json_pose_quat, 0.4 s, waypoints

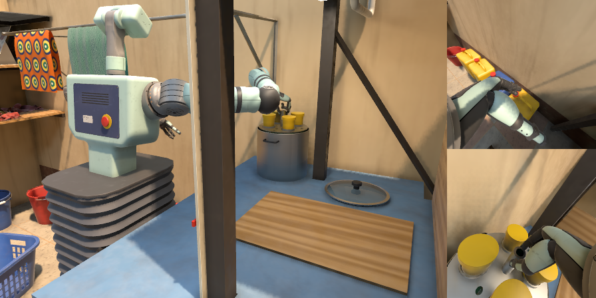R 601 -408 1046, 32 8 -94, 33 -94 4, 7, tips 13 26 104, 13 54 105, 5 38 53. L 435 80 929, 44 -57 -70, -47 -81 36, 81, tips 13 10 103, 18 -89 104, 3 -90 105. Base. Camera -728 -906 1298, 82 50 -29, 52 -86 -2
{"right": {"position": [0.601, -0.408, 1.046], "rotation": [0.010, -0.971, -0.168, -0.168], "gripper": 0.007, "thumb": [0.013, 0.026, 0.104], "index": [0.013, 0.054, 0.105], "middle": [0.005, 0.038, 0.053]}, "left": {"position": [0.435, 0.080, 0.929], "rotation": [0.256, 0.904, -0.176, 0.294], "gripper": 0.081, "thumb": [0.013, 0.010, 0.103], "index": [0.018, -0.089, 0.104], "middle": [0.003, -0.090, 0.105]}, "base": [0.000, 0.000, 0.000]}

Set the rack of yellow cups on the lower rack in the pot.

{"right": {"position": [0.600, -0.408, 1.035], "gripper": 0.000, "thumb": [0.018, 0.057, 0.089], "index": [0.019, 0.024, 0.090]}}
